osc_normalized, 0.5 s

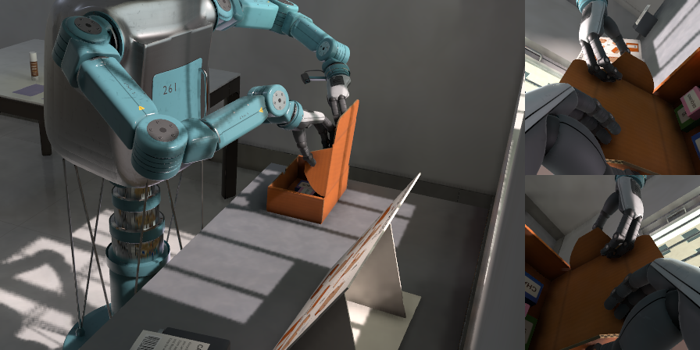R 473 77 172, 32 23 -92, 20 93 30, 44, tips 16 17 125, 21 76 125, 3 76 125. L 455 258 170, 35 -16 -92, -37 88 -29, 45, tips 16 -16 125, 21 -76 125, 4 -76 126. Base. Camera 991 -1230 763, -41 81 -42, 88 47 5

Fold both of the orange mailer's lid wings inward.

[-0.022, 0.010, -0.013, -0.148, 0.010, 0.091, 0.25, -0.017, -0.004, -0.001, 0.000, -0.058, 0.000, 0.006, -0.064, -0.004, -0.020, -0.018, -0.011, 0.137, 0.048, -0.105, 0.22, -0.026, 0.010, 0.001, 0.000, 0.044, 0.000, 0.007, 0.064, -0.004, 0.000, 0.000, 0.000]
